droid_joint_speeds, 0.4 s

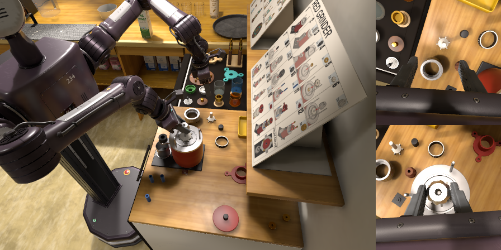R joints 111 11 -101 101 -57 -4 -42, 495 127 203, 38 38 -85, 71 -71 0, 39. L joints 142 57 -141 105 -76 14 -21, 492 369 195, 15 8 -99, 50 -87 0, 67. Torso joints 774. Base. Camera 777 -353 856, -32 57 -76, 91 41 -7

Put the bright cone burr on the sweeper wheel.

[-0.02, -0.01, -0.02, 0.00, 0.02, -0.03, -0.01, 0.74, 0.00, 0.00, 0.00, 0.00, 0.00, 0.00, 0.00, 0.39, 0.000, 0.000, 0.000, 0.000]
